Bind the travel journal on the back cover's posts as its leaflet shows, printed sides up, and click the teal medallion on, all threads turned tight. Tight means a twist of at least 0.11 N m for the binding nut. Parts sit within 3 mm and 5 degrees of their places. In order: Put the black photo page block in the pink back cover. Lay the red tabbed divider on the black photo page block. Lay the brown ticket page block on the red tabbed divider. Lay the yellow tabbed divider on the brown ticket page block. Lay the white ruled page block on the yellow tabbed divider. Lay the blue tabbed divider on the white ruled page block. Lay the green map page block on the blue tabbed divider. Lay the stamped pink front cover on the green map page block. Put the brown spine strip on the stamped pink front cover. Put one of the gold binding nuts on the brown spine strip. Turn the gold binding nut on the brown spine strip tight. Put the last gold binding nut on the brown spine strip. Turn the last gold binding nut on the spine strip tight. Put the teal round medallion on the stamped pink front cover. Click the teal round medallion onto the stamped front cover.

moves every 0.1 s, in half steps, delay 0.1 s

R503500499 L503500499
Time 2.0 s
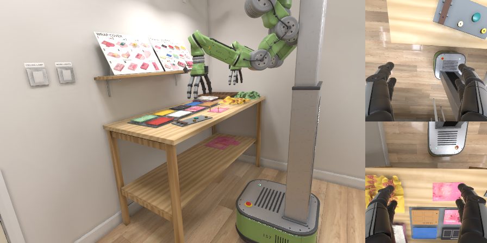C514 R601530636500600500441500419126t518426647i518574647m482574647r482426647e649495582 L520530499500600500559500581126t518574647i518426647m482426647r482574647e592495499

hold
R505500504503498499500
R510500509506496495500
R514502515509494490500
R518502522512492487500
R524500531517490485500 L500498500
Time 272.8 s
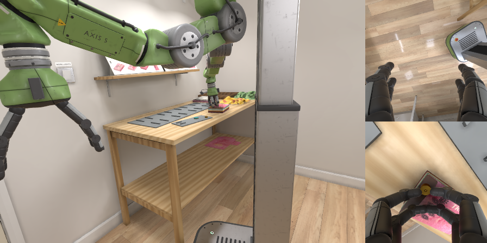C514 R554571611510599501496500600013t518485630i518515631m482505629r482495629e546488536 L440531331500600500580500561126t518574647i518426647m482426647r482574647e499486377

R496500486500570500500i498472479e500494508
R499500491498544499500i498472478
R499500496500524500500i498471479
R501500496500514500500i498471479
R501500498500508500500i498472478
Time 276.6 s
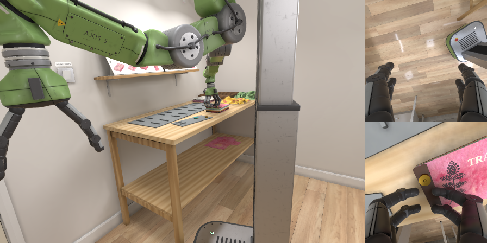C514 R551571606506599491584500554023t518480630i518519630m482518629r482481631e546485538 L439531331500600500580500561126t518574647i518426647m482426647r482574647e499487376

Rm500507502
hold
Ri500501500m500505502
Rm500504503
Rm500503503
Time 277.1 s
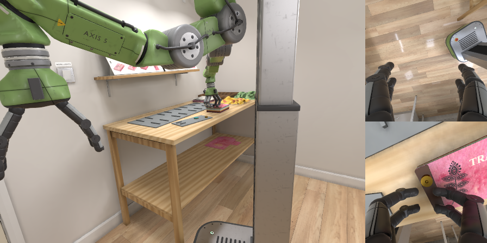C514 R552571606506599491584500554024t518479630i518520630m482523629r482480631e546485538 L439532331500600500580500561126t518574647i518426647m482426647r482574647e499487376

R503498499
R503496497m500501502
R503492497m500500501
R503486497m500499501
R501482498
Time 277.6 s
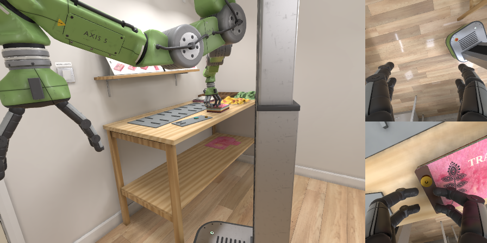C514 R552570606506599491584500554025t518479630i518521630m482524632r482480631e546485538 L439531331500600500580500561126t518574647i518426647m482426647r482574647e499487376

R501480498m500497499
R500480500
R501484498
R501490498m500499499
hold
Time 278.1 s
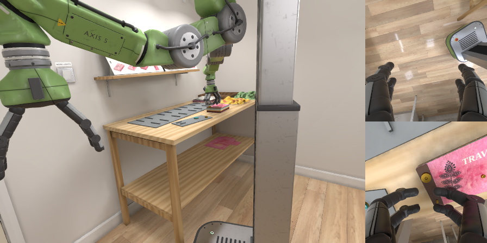C514 R552566606506599491584500554025t518480630i518521630m482521631r482480631e546483537 L440531331500600500580500561126t518574647i518426647m482426647r482574647e499487376

hold
hold
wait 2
R503498503500476500500
R506498508500448500500
R507500513500426500500
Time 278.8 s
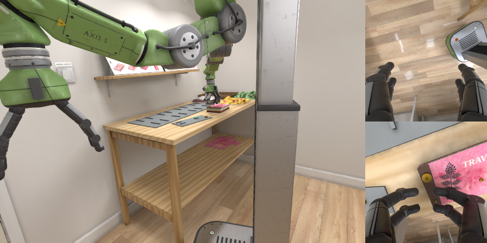C514 R552565607507599492577500564025t518480630i518521630m482521631r482480631e546483537 L440531331500600500580500561126t518574647i518426647m482426647r482574647e499487376

R505500516502410501500
R502500520502404501500
R500498519500402500500
R498498520500402500500
R496500520502402501500
